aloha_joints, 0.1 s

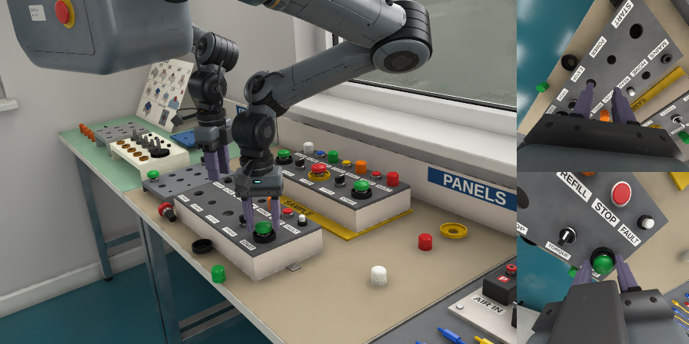R joints 62 28 -117 121 -67 -41 144, 204 -125 96, -1 -1 -100, 58 -81 0, 45. L joints 71 19 -110 118 -75 -28 114, 264 64 155, 0 0 -100, 97 26 0, 34. Torso joints 590. Base. Camera -474 -803 601, 66 66 -37, 67 -73 -10
[1.239, 0.330, -1.917, 2.065, -1.315, -0.490, 1.985, 0.37, 1.081, 0.496, -2.040, 2.107, -1.162, -0.710, 2.517, 0.48, 0.590, 0.000, 0.000, 0.000]

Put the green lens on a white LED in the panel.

[1.249, 0.292, -1.941, 2.068, -1.305, -0.489, 2.061, 0.46, 1.103, 0.497, -2.030, 2.144, -1.200, -0.697, 2.563, 0.48, 0.590, 0.000, 0.000, 0.000]
